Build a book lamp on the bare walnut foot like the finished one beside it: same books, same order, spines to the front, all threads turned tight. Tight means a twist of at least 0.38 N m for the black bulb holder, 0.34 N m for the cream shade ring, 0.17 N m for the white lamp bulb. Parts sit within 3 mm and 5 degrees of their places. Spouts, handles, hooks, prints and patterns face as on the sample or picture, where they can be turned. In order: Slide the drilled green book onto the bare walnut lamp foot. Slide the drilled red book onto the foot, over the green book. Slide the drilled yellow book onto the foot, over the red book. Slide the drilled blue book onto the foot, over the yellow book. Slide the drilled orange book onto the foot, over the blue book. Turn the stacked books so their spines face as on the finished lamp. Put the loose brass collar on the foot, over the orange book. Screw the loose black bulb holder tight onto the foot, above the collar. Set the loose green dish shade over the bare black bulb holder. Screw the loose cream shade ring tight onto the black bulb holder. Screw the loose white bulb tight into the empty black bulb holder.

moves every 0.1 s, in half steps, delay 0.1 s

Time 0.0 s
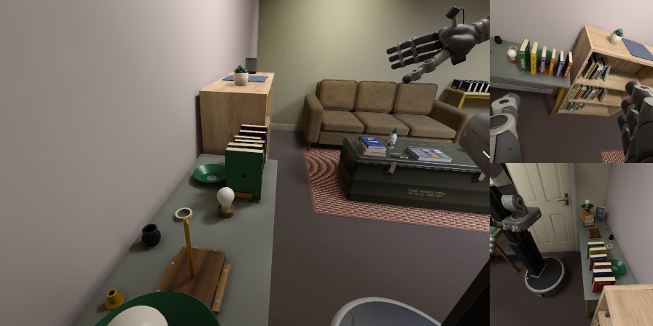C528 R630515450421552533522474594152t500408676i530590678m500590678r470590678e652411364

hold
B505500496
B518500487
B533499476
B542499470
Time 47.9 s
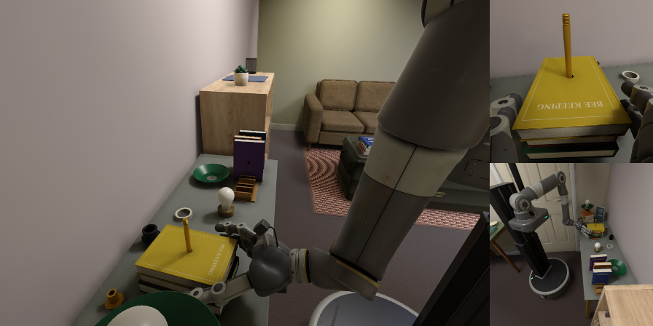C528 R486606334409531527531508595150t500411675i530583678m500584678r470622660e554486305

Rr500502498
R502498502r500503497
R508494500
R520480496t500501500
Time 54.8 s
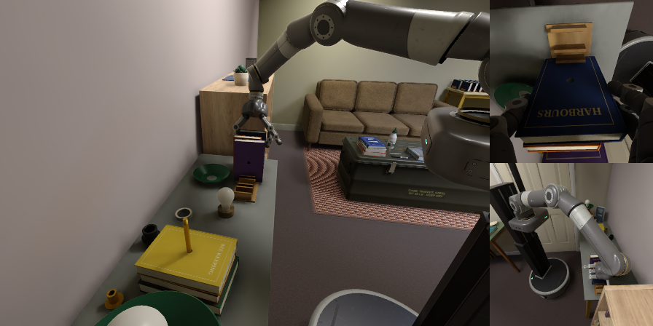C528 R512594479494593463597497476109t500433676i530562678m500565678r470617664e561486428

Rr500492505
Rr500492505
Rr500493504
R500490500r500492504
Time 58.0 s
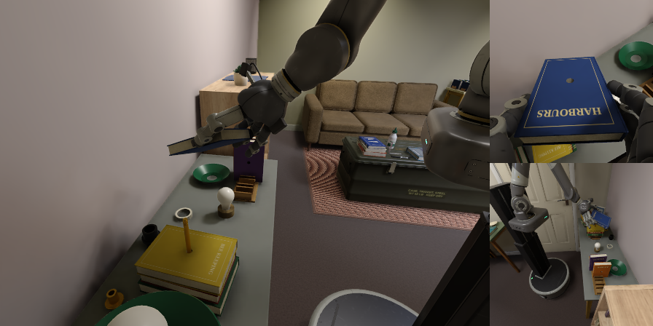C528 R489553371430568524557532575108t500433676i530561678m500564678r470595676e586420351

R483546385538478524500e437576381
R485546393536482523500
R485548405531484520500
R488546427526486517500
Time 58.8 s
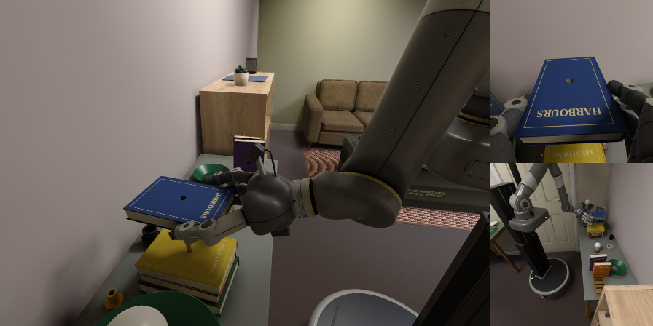C528 R483571334410535527532507595108t500433676i530561678m500564678r470595676e568451312

hold
R500498500
hold
hold
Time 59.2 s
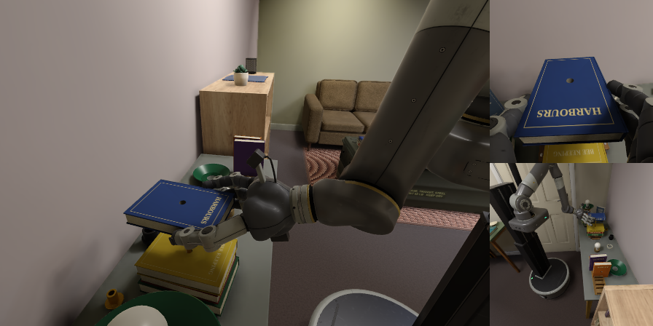C528 R483573334410535527531507595108t500433676i530561678m500564678r470595676e567452311

R500502502498500500500
R500508502
R500514502496498501500
R500516502
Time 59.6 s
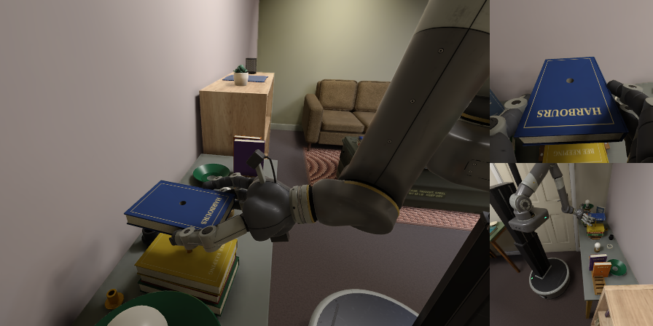C528 R483573334410535527531508595108t500433676i530561678m500564678r470595676e567453311

R500516502
R500514502
R502508502
R502504502498500498500
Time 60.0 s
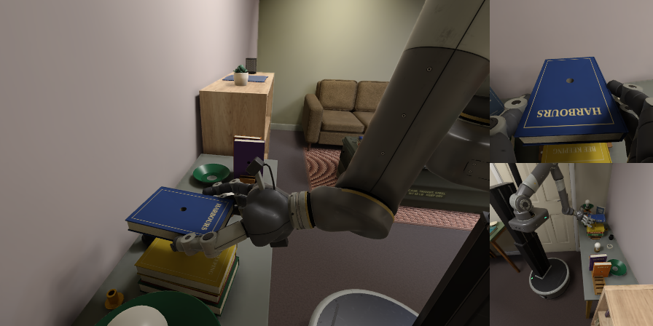C528 R483577334410535525530509595108t500433676i530561678m500564678r470595676e564456311

hold
R500500500500500500500
hold
hold
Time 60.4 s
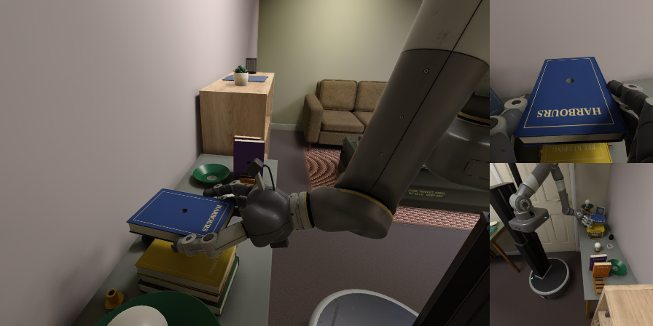C528 R483578334410536525531510595108t500433676i530561678m500564678r470595676e564456311

R500504502
R500514502502500500500
R500532500504500499500
R502544498503500497500
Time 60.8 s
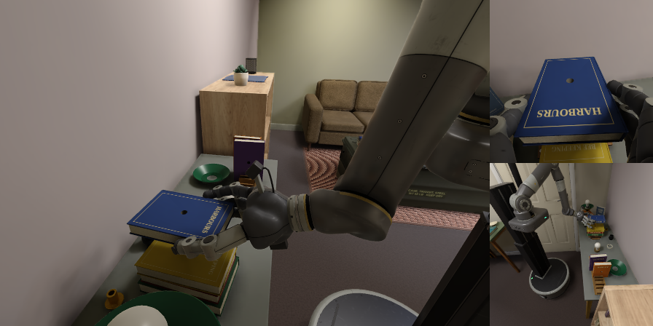C528 R483580335410536525531509595108t500433676i530561678m500564678r470595676e563458310

R502552500503500495500
R500554502503500497500
R500548500503500497500
R502536500
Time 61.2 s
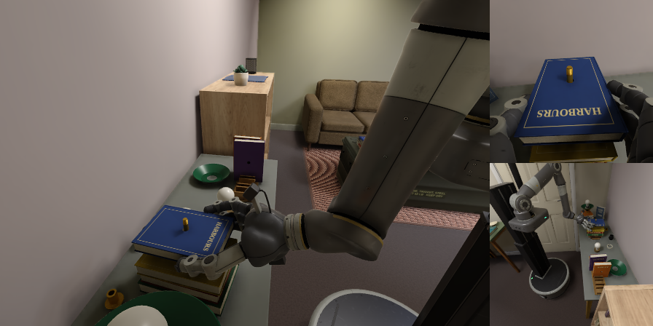C528 R483591335411538527531506595108t500432676i530561678m500564678r470595676e559468307

R502522500502500500500
R500512500t500525500i500480500m500477500
Rt500508500i500493500m500492500
Rt500499500i500501500m500501500
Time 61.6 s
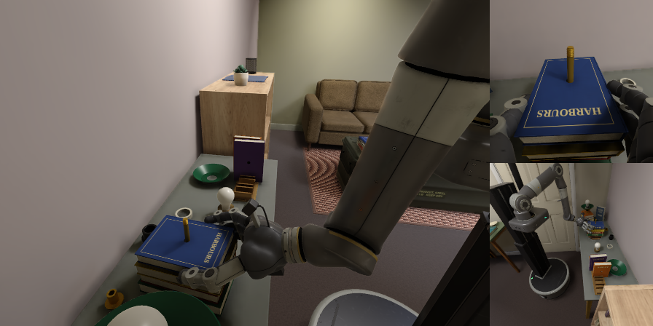C528 R483597334412538527531504595108t500432676i530561678m500564678r470595676e558473306

Rt500498500i500502500m500502500
Rt500498500i500503500m500503500
Rt500497500i500504500m500504500
Rt500488500i500515500m500513500r500514493
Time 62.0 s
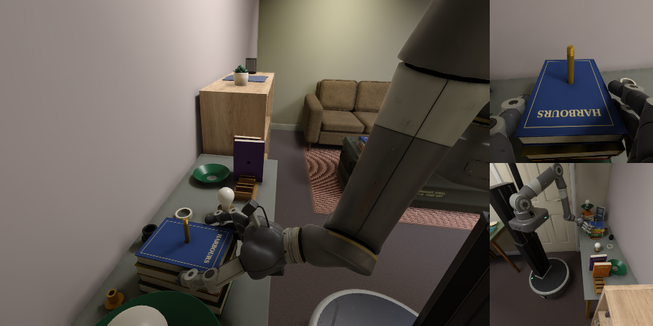C528 R483597334412538527531504595114t500429676i530564678m500567678r470595676e558473306

Ri500515500r500517491
Rt500492500r500517490
Rr500516489
Rr500513490
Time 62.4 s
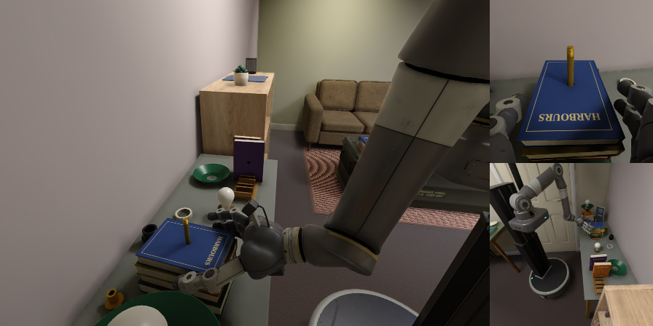C528 R483597334412538527531504595137t500419676i530579679m500579678r470610668e558473306

Rr500509493
Rr500505496
hold
hold
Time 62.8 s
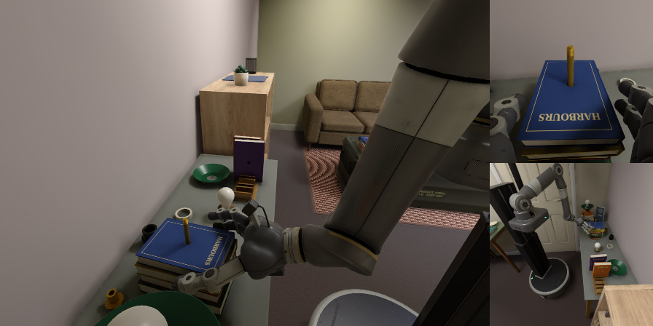C528 R483597334412538527531504595138t500418676i530579678m500579678r470624658e558473306

R504498501r500501499
R508494500
R520480496
R531464493498500498500r500502498
R541446499495502497500
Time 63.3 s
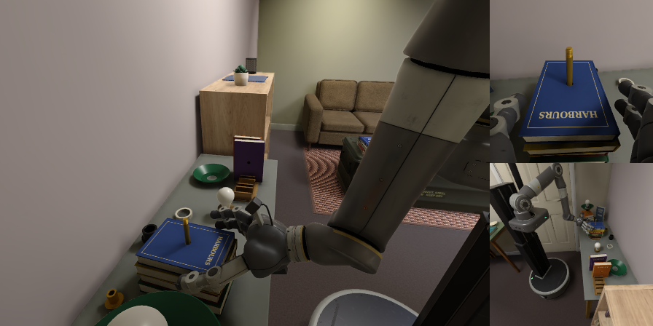C528 R485595334412538527531504595138t500418676i530579678m500579678r470623658e559471305

R542436513490506494500t500503500i500497500m500497500
R529440539481514490500t500506501i500497501m500496501r500501499
R514448566470520486500t500503500i500498500m500498500r500502498e518404582
R501454590463524481500t500506502i500496501m500495501r500501499
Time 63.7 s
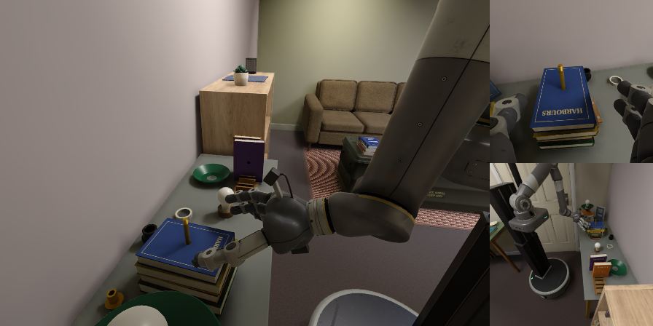C528 R494582337415545528536510593133t500420676i530577679m500577678r470623659e565454312

R494458604458528476500t500512503i500490502m500490502r500498502
R496460611456528475500t500501500i500499500m500499500r500502498
R498462613458528476500t500505500i500496500m500496500r500500499
R500464613462528477500t500493498i500505498m500506498r500505496
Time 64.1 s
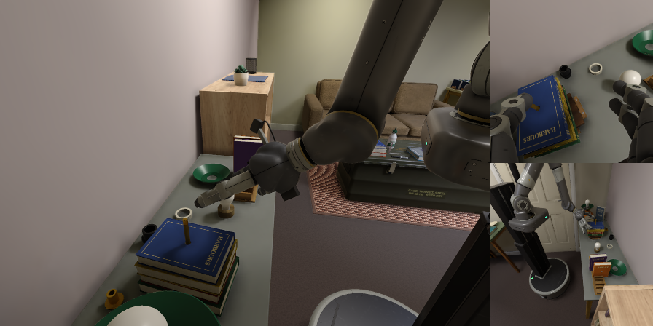C528 R493574359429566527557530577119t500428678i530571680m500570680r470620661e570433339

R502466612465528479500m500505499
R506470613467528479500r500503497
R509476615469528480500r500504496
R511480616471526480500r500504496
